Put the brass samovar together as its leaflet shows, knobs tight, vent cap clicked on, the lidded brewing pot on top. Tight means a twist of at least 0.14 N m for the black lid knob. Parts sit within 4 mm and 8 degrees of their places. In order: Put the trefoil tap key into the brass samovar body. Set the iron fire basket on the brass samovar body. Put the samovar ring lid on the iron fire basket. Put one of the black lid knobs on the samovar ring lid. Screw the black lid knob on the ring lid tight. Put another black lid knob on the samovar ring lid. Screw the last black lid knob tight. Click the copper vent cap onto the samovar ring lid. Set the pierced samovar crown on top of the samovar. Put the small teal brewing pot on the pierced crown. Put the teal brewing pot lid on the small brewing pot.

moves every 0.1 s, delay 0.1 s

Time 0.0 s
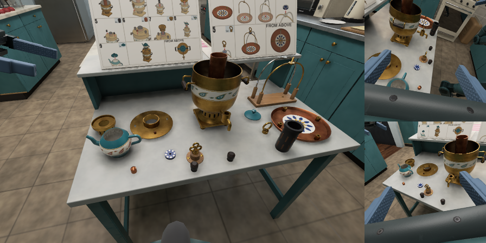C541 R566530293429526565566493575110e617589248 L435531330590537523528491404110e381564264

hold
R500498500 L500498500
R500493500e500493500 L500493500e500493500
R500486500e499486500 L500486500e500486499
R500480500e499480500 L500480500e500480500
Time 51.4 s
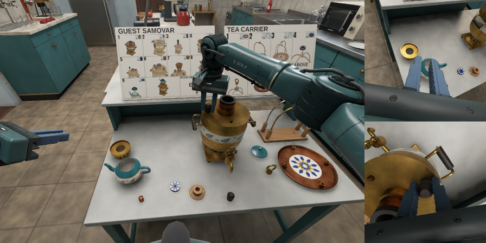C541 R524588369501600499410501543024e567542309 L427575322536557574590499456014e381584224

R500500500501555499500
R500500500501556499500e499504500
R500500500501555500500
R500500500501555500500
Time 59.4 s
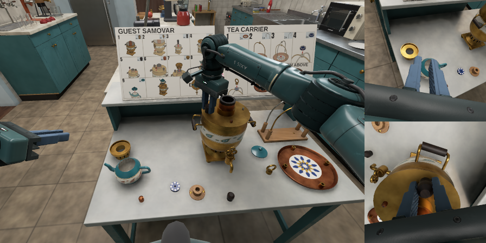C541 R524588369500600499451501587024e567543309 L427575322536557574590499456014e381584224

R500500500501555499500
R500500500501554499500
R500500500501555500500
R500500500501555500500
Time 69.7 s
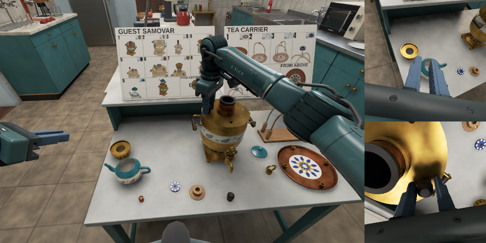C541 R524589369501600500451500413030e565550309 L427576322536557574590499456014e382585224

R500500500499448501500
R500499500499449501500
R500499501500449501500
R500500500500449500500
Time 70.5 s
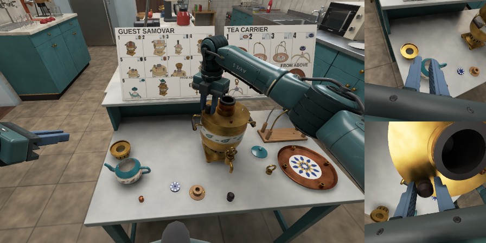C541 R524589369501600500585500447030e567547309 L427576322536557574590499456014e382585224

R500500500499448500500
R500500500499448500500
R500500500499449501500e500500500
R500500500499448501500
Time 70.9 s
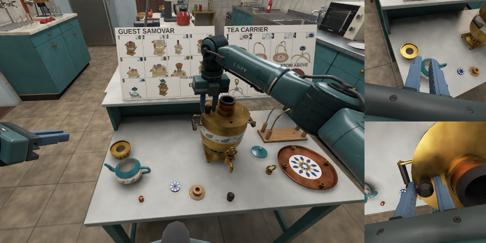C541 R524589369500600500598500521030e568545309 L427576322536557574590499456014e382585224

R500500500499449500500
R500500500500448500500
R500500500499449501500
R501500500499449501500
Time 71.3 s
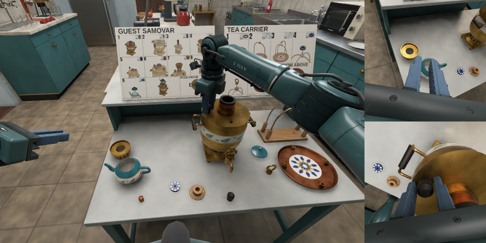C541 R524589369500600499555500584030e568545309 L427575322536557574590499456014e382584224

R500500500499449501500
R500500500499449500500
R500500500499449500500
R500500500499448501500
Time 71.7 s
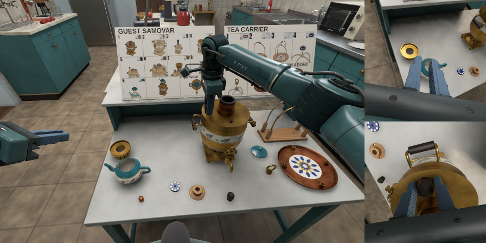C541 R524589369500600499482501598030e567544309 L427575322536557574590499456014e381584224

R500500500499448501500
R500500500499449500500
R500499500499449500500
R500499500499448501500
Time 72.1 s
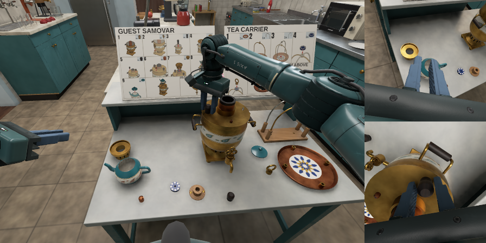C541 R524589369501600499418502558030e567543309 L427575322536557574590499456014e381584224

R500500500499453501500
R500500500500471500500
R500500500500489500500
R500500500500498500500
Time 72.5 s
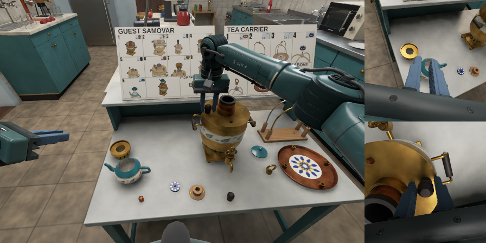C541 R524589369501600499400501498030e567542309 L427575322536557574590499456014e381584224

R500501500500500500483
hold
R500500500
hold
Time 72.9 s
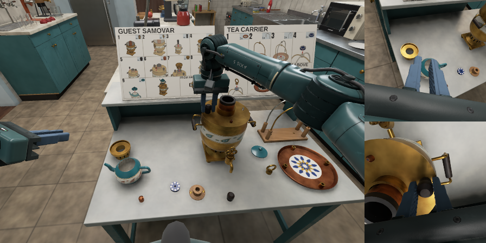C541 R524589369501600499400501496024e567542309 L427575322536557574590499456014e381584224

hold
hold
R500500500500523500500
R500500500501545500500
R500500500501554499500e498506500
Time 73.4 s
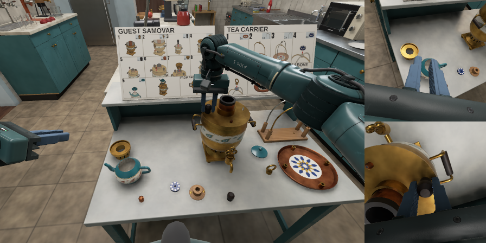C541 R524589369501600499402501519023e567542309 L427575322536557574590499456014e381584224

R500500500501554499500
R500500500501555499500
R500500500501554499500
R500500500501555499500
